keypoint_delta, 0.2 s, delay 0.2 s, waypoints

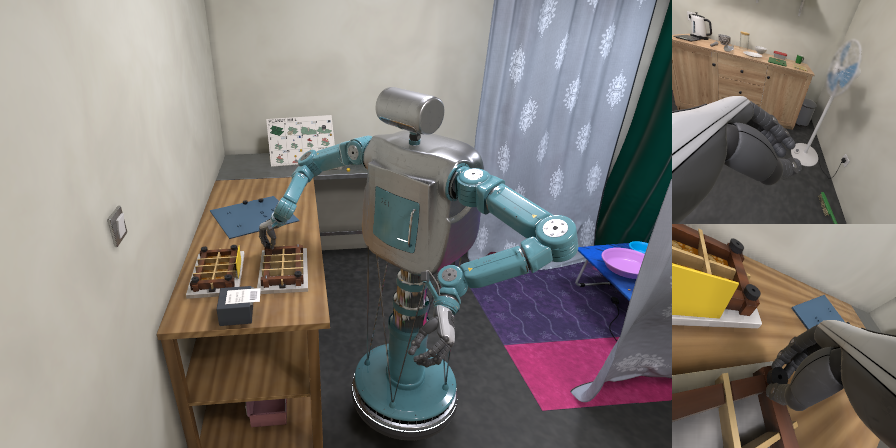R -288 956 1631, 0 100 0, -72 0 69, 17, tips 15 31 124, 24 64 125, 6 63 125. L 185 799 829, -76 57 -32, -39 0 92, 13, tips 15 -33 124, 21 -61 125, 4 -61 125. Base. Camera 1020, -1 47 88, 100 1 0

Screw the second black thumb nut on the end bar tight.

R500500499503500496496500503t500499500i500501500m500501500 L501500500502500496498500504t500500500i500500500m500501500 B500500500
